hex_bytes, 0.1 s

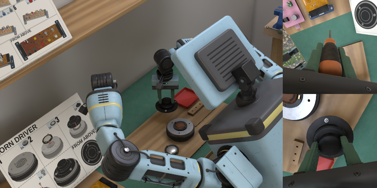R 15 1251 1614, 0 100 0, -100 0 8, 42. L -196 1112 1275, 1 100 -1, -29 2 96, 29. Base. Camera 1360, -4 60 80, 100 7 0

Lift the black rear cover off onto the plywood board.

7E780E8A3800800800B4F800800800800800800FFF800800800
